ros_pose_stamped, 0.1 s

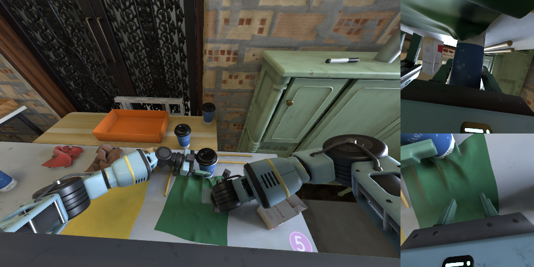R 362 -37 39, 26 12 -96, -5 -99 -13, 53. L 496 -11 76, 3 -94 -34, 100 3 0, 65. Base. Head 3 45. Camera 162 4 628, 71 4 -71, 5 -100 0
right_pose: {position: {x: 0.3622, y: -0.0372, z: 0.0391}, orientation: {x: -0.989, y: 0.034, z: -0.129, w: 0.064}}
right_gripper: {position: 0.0533}
left_pose: {position: {x: 0.4958, y: -0.0111, z: 0.0761}, orientation: {x: 0.570, y: 0.588, z: -0.397, w: 0.414}}
left_gripper: {position: 0.0646}
base: {forward: 0.0000, left: 0.0000, turn_left: 0.000}
head: {pan: 0.054, tilt: 0.787}

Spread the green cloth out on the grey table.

right_pose: {position: {x: 0.3751, y: -0.0461, z: 0.0405}, orientation: {x: -0.975, y: 0.047, z: -0.192, w: 0.098}}
right_gripper: {position: 0.0543}
left_pose: {position: {x: 0.4958, y: -0.0111, z: 0.0754}, orientation: {x: 0.570, y: 0.589, z: -0.398, w: 0.413}}
left_gripper: {position: 0.0588}
base: {forward: -0.0001, left: 0.0000, turn_left: 0.000}
